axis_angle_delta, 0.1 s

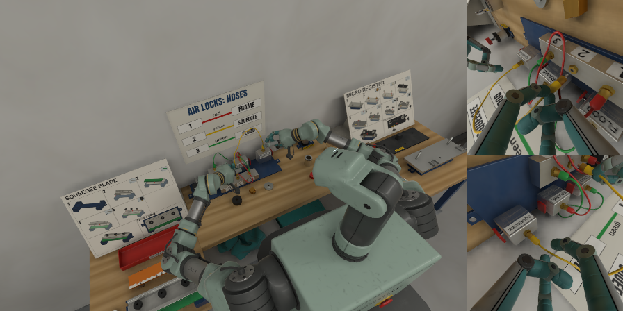R 668 -157 144, 57 59 -57, 39 41 82, 28, tips 0 28 102, 16 9 147, -16 9 146. L 625 35 115, 53 -67 -51, -32 41 -86, 13, tips 0 -28 101, 7 4 142, -6 5 142. Base. Camera -98 246 986, 67 -19 -72, -39 -92 -11

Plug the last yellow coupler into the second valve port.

right position: -4.1 1.5 0.2; rotation: 0.20 -0.07 0.98 4.9; gripper: 2.8; thumb: 0.0 0.0 0.1; index: 0.1 0.0 -0.1; middle: 0.0 0.0 0.0
left position: 0.0 0.0 -0.2; rotation: -0.79 -0.61 0.00 1.0; gripper: 1.4; thumb: 0.0 0.0 0.0; index: -1.1 0.1 -0.6; middle: 1.3 0.1 -0.7
base: 0.0 0.0 0.0
